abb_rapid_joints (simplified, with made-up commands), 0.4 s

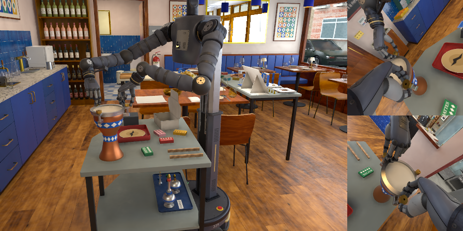R joints 59 19 -56 52 87 -72 -68, 625 -93 296, 0 0 -100, 5 100 0, 21, tips 15 28 125, 24 64 125, 6 64 125, -10 42 59, -21 41 53. L joints 34 27 -52 106 37 -68 11, 495 29 296, 1 0 -100, -70 72 0, 24, tips 15 -27 125, 24 -66 125, 6 -65 125, -9 -40 66, -21 -39 59. Torso joints 929. Base. Camera 1029 1344 666, -51 -81 -30, -85 53 0
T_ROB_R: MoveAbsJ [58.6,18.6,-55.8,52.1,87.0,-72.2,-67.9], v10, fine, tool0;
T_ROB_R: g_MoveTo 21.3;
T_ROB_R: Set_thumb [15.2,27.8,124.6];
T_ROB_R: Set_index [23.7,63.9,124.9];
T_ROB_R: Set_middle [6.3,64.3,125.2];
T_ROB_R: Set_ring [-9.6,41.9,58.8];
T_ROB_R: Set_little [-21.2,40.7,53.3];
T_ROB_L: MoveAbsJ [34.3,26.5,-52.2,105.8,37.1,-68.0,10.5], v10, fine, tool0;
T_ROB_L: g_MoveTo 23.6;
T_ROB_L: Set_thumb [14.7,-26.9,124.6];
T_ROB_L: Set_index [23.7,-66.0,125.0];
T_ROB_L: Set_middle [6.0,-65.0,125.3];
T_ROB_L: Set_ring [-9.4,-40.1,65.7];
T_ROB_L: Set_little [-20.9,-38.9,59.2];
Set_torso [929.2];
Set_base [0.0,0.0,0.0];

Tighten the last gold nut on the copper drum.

T_ROB_R: MoveAbsJ [58.6,18.5,-55.7,51.9,87.0,-72.2,-68.1], v10, fine, tool0;
T_ROB_R: g_MoveTo 5.7;
T_ROB_R: Set_thumb [15.7,39.9,121.7];
T_ROB_R: Set_index [22.7,58.4,123.9];
T_ROB_R: Set_middle [6.3,59.3,123.6];
T_ROB_R: Set_ring [-10.6,42.4,57.3];
T_ROB_R: Set_little [-21.2,41.2,52.3];
T_ROB_L: MoveAbsJ [39.3,28.4,-54.7,100.1,54.8,-64.1,-11.8], v60, fine, tool0;
T_ROB_L: g_MoveTo 3.0;
T_ROB_L: Set_thumb [19.2,-63.4,108.7];
T_ROB_L: Set_index [21.7,-49.1,119.1];
T_ROB_L: Set_middle [5.3,-47.6,117.4];
T_ROB_L: Set_ring [-9.4,-40.1,62.7];
T_ROB_L: Set_little [-20.9,-38.9,56.2];
